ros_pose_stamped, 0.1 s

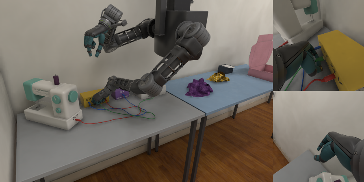R 521 145 1259, 22 13 -97, 84 48 25, 10, tips 15 29 125, 15 65 125, 6 43 74, -10 40 66. L 464 -199 823, 4 -38 -92, -99 -15 1, 3, tips 18 -34 106, 18 -58 108, 7 -45 63, -10 -43 56. Base. Camera 658 990 1443, -35 -85 -40, -93 38 1
right_pose: {position: {x: 0.5208, y: 0.1449, z: 1.2586}, orientation: {x: 0.496, y: 0.859, z: 0.111, w: 0.063}}
right_gripper: {position: 0.0104}
right_thumb: {thumb_x: 0.0153, thumb_y: 0.0287, thumb_z: 0.1247}
right_index: {index_x: 0.0153, index_y: 0.0650, index_z: 0.1251}
right_middle: {middle_x: 0.0063, middle_y: 0.0434, middle_z: 0.0740}
right_ring: {ring_x: -0.0100, ring_y: 0.0401, ring_z: 0.0659}
left_pose: {position: {x: 0.4643, y: -0.1986, z: 0.8228}, orientation: {x: 0.743, y: -0.640, z: 0.143, w: 0.132}}
left_gripper: {position: 0.0025}
left_thumb: {thumb_x: 0.0179, thumb_y: -0.0336, thumb_z: 0.1065}
left_index: {index_x: 0.0183, index_y: -0.0577, index_z: 0.1080}
left_middle: {middle_x: 0.0067, middle_y: -0.0445, middle_z: 0.0626}
left_ring: {ring_x: -0.0099, ring_y: -0.0428, ring_z: 0.0563}
base: {forward: 0.0000, left: 0.0000, turn_left: 0.000}

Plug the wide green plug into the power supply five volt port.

right_pose: {position: {x: 0.5208, y: 0.1449, z: 1.2587}, orientation: {x: 0.496, y: 0.859, z: 0.111, w: 0.063}}
right_gripper: {position: 0.0105}
right_thumb: {thumb_x: 0.0153, thumb_y: 0.0283, thumb_z: 0.1242}
right_index: {index_x: 0.0151, index_y: 0.0648, index_z: 0.1250}
right_middle: {middle_x: 0.0062, middle_y: 0.0435, middle_z: 0.0736}
right_ring: {ring_x: -0.0100, ring_y: 0.0401, ring_z: 0.0660}
left_pose: {position: {x: 0.4646, y: -0.2030, z: 0.8238}, orientation: {x: 0.744, y: -0.640, z: 0.143, w: 0.132}}
left_gripper: {position: 0.0000}
left_thumb: {thumb_x: 0.0206, thumb_y: -0.0553, thumb_z: 0.0924}
left_index: {index_x: 0.0228, index_y: -0.0371, index_z: 0.0929}
left_middle: {middle_x: 0.0067, middle_y: -0.0445, middle_z: 0.0625}
left_ring: {ring_x: -0.0099, ring_y: -0.0429, ring_z: 0.0562}
base: {forward: -0.0001, left: 0.0000, turn_left: 0.000}
